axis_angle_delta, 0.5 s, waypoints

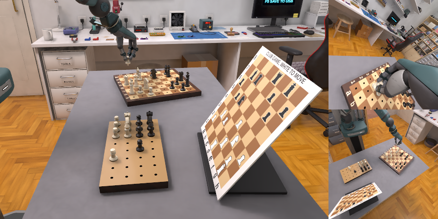R 507 413 967, -1 -1 -100, 75 66 -1, 6, tips 15 37 124, 24 58 126, 7 57 126. Camera 675 -660 1274, -1 89 -46, 100 1 0

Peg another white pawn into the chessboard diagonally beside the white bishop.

position: -0.3 3.4 -5.2; rotation: 0.10 -0.06 0.99 2.4; gripper: 0.0; thumb: 0.0 0.5 -0.1; index: -0.1 -0.3 -0.1; middle: 0.0 -0.2 -0.1
